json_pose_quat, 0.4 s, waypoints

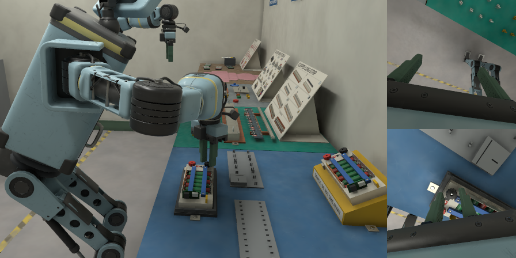R 414 -275 852, 0 0 -100, 50 -87 0, 29. L 365 446 1071, 0 0 -100, 0 -100 0, 110. Base. Camera 220 -1155 1257, 16 93 -32, 99 -16 2
{"right": {"position": [0.414, -0.275, 0.852], "rotation": [0.001, 0.967, 0.257, 0.001], "gripper": 0.029}, "left": {"position": [0.365, 0.446, 1.071], "rotation": [0.000, -1.000, 0.000, 0.001], "gripper": 0.110}, "base": [0.000, 0.000, 0.000]}

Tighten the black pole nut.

{"right": {"rotation": [0.005, 0.768, 0.640, 0.000]}}
